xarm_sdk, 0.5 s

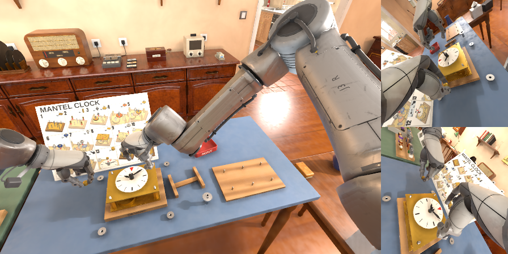R 590 28 161, 5 5 -100, 71 70 7, 36, tips 13 15 127, 16 87 129, 7 47 80, -11 43 71. L 595 203 121, 1 -3 -100, -25 97 -4, 1, tips 17 -38 134, 17 -63 135, 7 -48 67, -11 -46 60. Base. Camera 140 -22 636, 76 -23 -61, -28 -96 0
right.set_servo_cartesian([590.5, 27.7, 161.2, 176.1, -0.1, 134.3])
right.set_gripper_position(296)
right.move_thumb(13.4, 15.1, 126.7)
right.move_index(16.2, 87.4, 128.8)
right.move_middle(7.0, 47.3, 80.2)
right.move_ring(-10.6, 43.4, 71.1)
left.set_servo_cartesian([594.9, 203.1, 121.3, -177.9, 0.3, -165.3])
left.set_gripper_position(8)
left.move_thumb(16.5, -38.3, 134.1)
left.move_index(17.0, -62.6, 135.1)
left.move_middle(7.1, -48.4, 67.2)
left.move_ring(-10.7, -46.3, 59.7)
base.move(0.0, 0.0, 0.0)

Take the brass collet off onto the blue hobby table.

right.set_servo_cartesian([591.3, 57.0, 146.8, 175.2, 0.1, 134.3])
right.set_gripper_position(156)
right.move_thumb(15.4, 25.1, 122.7)
right.move_index(17.0, 72.9, 123.9)
right.move_middle(7.0, 47.3, 80.3)
right.move_ring(-10.7, 43.0, 71.1)
left.set_servo_cartesian([595.1, 218.0, 26.3, -178.2, 0.2, -165.3])
left.set_gripper_position(0)
left.move_thumb(18.6, -57.7, 127.0)
left.move_index(20.0, -44.6, 128.1)
left.move_middle(7.1, -48.5, 67.2)
left.move_ring(-10.6, -45.5, 60.4)
base.move(-0.1, 0.0, 0.0)
